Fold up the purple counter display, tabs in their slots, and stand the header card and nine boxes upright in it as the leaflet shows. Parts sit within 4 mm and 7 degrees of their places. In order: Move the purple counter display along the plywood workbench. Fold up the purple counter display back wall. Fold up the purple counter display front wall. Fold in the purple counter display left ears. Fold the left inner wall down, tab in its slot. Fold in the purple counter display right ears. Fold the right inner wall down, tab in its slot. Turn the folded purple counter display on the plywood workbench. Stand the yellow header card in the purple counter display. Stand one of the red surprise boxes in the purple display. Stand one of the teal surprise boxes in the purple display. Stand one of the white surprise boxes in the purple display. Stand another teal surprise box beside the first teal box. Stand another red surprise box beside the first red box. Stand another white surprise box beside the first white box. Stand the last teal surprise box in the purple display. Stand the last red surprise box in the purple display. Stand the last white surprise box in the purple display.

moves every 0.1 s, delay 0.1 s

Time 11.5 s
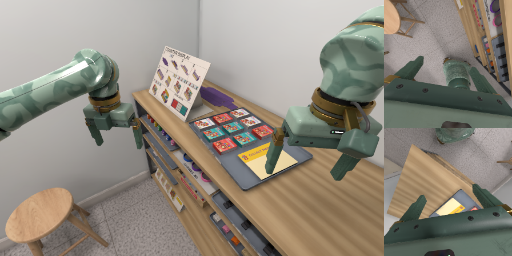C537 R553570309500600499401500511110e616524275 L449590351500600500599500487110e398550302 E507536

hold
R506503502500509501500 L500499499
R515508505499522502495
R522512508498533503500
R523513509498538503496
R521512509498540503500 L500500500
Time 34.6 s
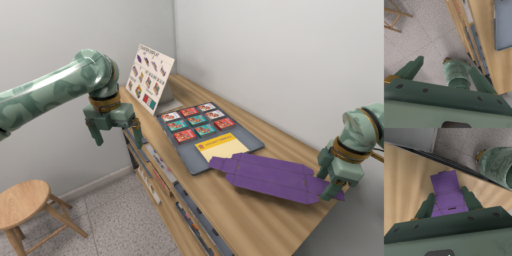C537 R592612329500600500466500406063e625558265 L449590351500600500599500487110e397550302 E507536

R485526486500493500500
R490531491
R496528496500499501500
R499523499
R500516500
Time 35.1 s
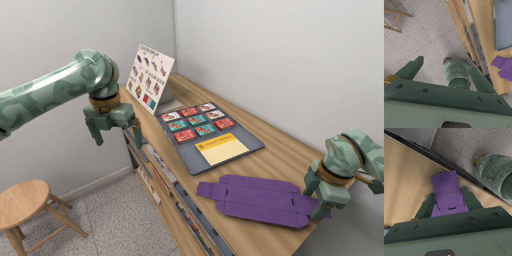C537 R585625323500600500478500402063e624565262 L449590351500600500599500487110e398550302 E507536

R501509500
hold
hold
hold
R500499500500500499510 L512504499499504498500
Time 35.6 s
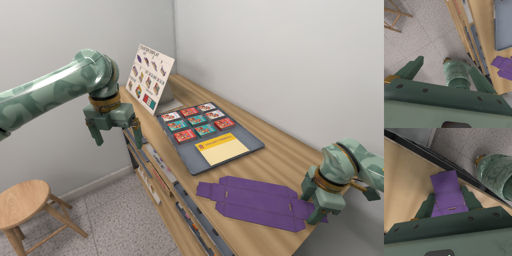C537 R585630323499600500478500402063e624567262 L449590351500600500599500487110e398550302 E507536

R500499500500500500511 L525508499498510495493
R500499499500500500500 L539512499497516491500
R500497499 L548514498498521488492
R500489499 L557516497502526484500
R497480499 L563517497506529481492e529539503
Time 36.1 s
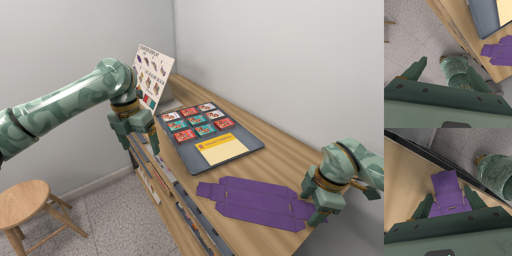C537 R585629323500600500478500402074e624566262 L467595350513599494591486462095e405556306 E507536

R486476498 L563516496510531480500e531542500
R473476496501500500506 L562514494512532481493e532540497
R460478495 L561512493512533482500
R454479494502500500500 L561510492511533483500
R456483495 L563509491510534483500
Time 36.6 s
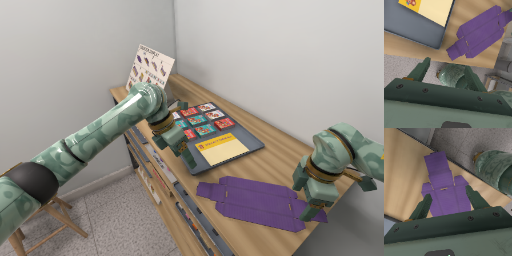C537 R573617322500600502478502403080e622563266 L500603348542590493546472416080e422575306 E507536

R464491495501500500500 L564508490510533484500
R475502498501500500500 L565509490512531485500
R485511499 L563509491513527486497
R493510500 L557511491513520488497
L548514493512513491500
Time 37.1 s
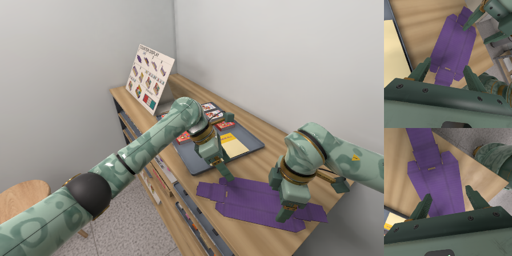C537 R558617320501600504478504403080e615565274 L533608343558579480488485402077e448582305 E507536

L533517496508507494500
L518517498
L507512499
L502504500501500500500
L500500500
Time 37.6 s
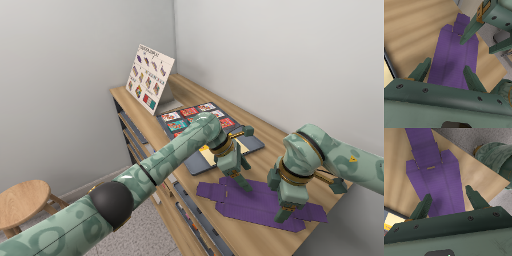C537 R558617320500600504478504403080e615565274 L546615341562576482478495403077e460584301 E507536

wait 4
L499499500
hold
hold
L500499499
hold
R500506499 L503503499
R499517498 L508509499
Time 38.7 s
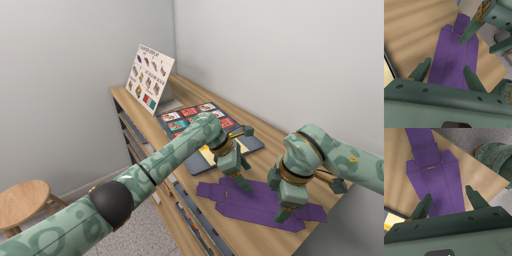C537 R558617321500600504478504403080e615565274 L546615341562577482478495403077e460584301 E507536

R499525498 L513515499
R499527499 L516518498500501500500
R499522499 L515517498
R500514499 L513515499501501500500
R500506499 L509512500
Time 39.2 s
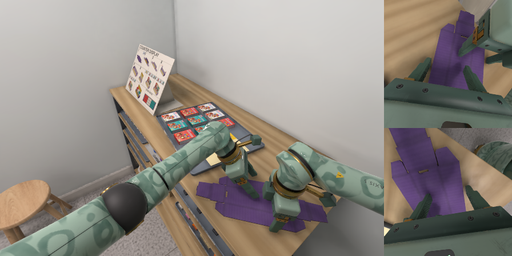C537 R557629320500600504478504403080e614572273 L553624340561577481476495403077e467583299 E507536

L505509499
L501506500
hold
hold
R500501502 L499501498
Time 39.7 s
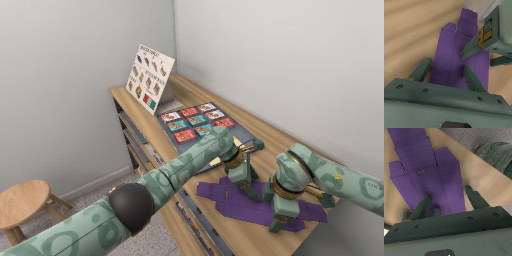C537 R558630320500600504478504403080e614572273 L555627341562576481476496403077e471582299 E507536

R501501504 L498500495
R500501507 L499500493
R500501508 L500501493
R499501508 L501501494
R499501509 L502501492
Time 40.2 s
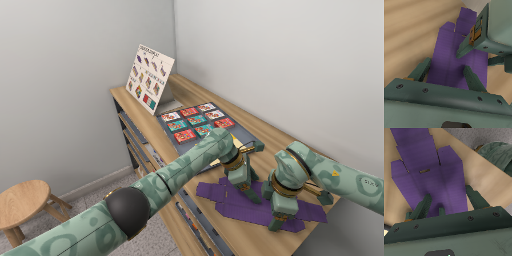C537 R558630321500600502478502402081e613572274 L554627339561577483477497403078e469584298 E507536

R499502509
hold
L503501492
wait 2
L503500492
L502499492
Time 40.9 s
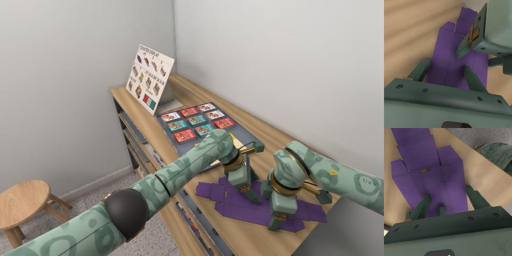C537 R557630322501600502478502402082e612572274 L554627339562577484478498403079e468585298 E507536

L502497492
L502497492
L503496492496502500500
L503496492495502500500
L503496492495502500500
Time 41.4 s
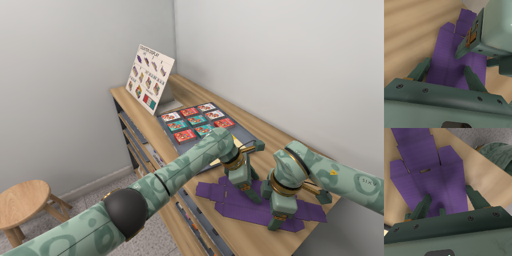C537 R557630322501600502478502402082e612572274 L554625339561577484478497402079e468585298 E507536

L503496492494503500500
L503496492494503500500
L503496491494502500500
L502496491495502500500
R500501507 L502496493495502500500
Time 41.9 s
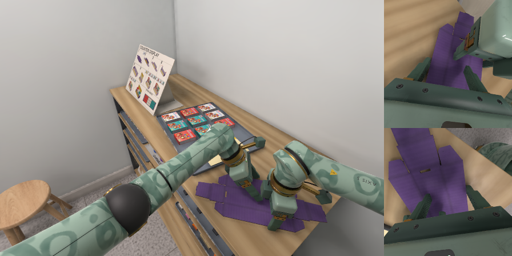C537 R557630322501600502478502402082e612572274 L554623339561577480478492403079e469583299 E507536

R501501504 L501498497497502499500
R501501496 L498498508501501499500
R501500495 L499502511504501499500
L502506509504500499500
R501501497 L501509504503500500500
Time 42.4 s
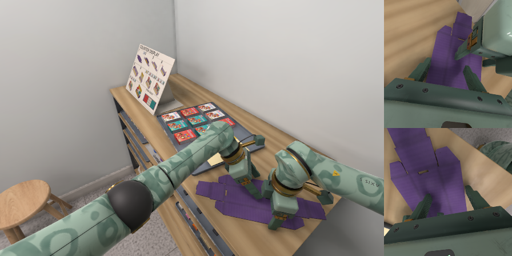C537 R558630322500600504478504403080e613572273 L555624340561576479476493403077e471581299 E507536

L500509500
R500501500 L499506494
R500501502 L499502490
R499502504 L500500490
R499502506 L502499489
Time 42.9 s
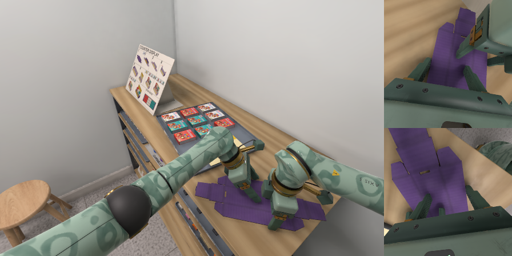C537 R558630322500600503478503402081e613572273 L554627339561577482477496403078e470583298 E507536

L502497490498501500500
L503496491496502500500
L503495491494502500500
L503493490493502500500
L502492490492502500500
